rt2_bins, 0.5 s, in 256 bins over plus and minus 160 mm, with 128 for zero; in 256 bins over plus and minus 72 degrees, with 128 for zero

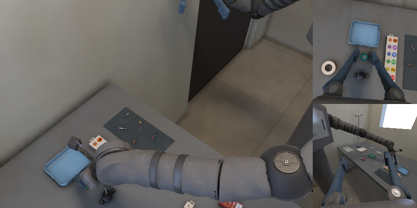R 394 -250 317, 5 100 -7, 97 -3 23, 124. L 787 83 41, 38 -38 -84, -76 -65 -5, 36. Camera 653 503 831, -10 -63 -77, -99 16 -1

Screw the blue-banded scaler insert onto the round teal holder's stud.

0 128 128 128 128 128 128 0 126 126 135 163 111 114 181
